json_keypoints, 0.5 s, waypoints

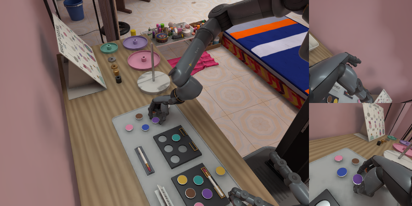R 576 -336 800, 38 16 -91, 29 -96 -5, 19, tips 17 22 124, 26 70 125, 6 44 75, -13 40 66. L 584 138 1108, 18 -98 7, -97 -17 16, 96, tips 17 13 122, 29 -106 124, 6 -107 125, -18 -107 121. Camera 850 243 1544, -29 -64 -71, -89 46 -4
{"right": {"points": [531.0, -355.6, 909.6, 570.8, -317.4, 801.3, 582.0, -354.4, 799.3], "thumb": [17.0, 21.8, 123.5], "index": [25.6, 70.1, 125.2], "middle": [5.6, 44.0, 74.7], "ring": [-13.1, 40.2, 66.3]}, "left": {"points": [561.7, 255.8, 1100.4, 527.2, 128.2, 1117.5, 640.0, 147.9, 1099.1], "thumb": [16.8, 12.6, 122.0], "index": [29.1, -105.9, 123.5], "middle": [5.6, -106.9, 124.6], "ring": [-18.0, -107.0, 121.0]}}

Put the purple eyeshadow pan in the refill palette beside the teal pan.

{"right": {"points": [530.0, -343.4, 927.2, 571.6, -312.6, 818.4, 578.2, -333.2, 817.3], "thumb": [17.0, 28.8, 122.6], "index": [24.6, 61.1, 123.2], "middle": [5.6, 44.1, 70.0], "ring": [-13.2, 40.3, 61.6]}, "left": {"points": [562.0, 255.7, 1100.2, 527.5, 128.1, 1117.3, 640.3, 147.8, 1098.8]}}
